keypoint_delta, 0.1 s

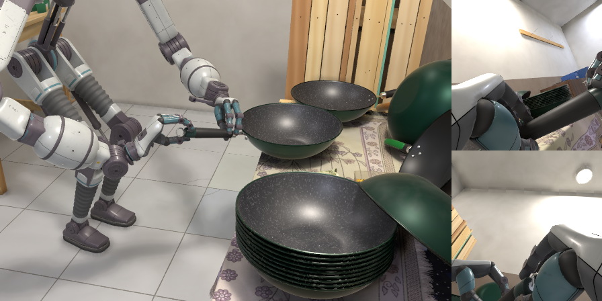R -117 668 1430, 93 17 33, 22 -97 -12, 25, tips 21 29 154, 30 73 154, 6 76 155. L 22 697 1481, 10 61 -78, -39 75 54, 23, tips 22 -37 153, 31 -80 155, 5 -81 154. Base. Camera 1347, 1 46 89, 100 -2 0

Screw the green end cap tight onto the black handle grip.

R501500502499483507498518493t501512498i500494498m500494498 L500499500505488492493510508t503480494i499514496m500505499 B500500500
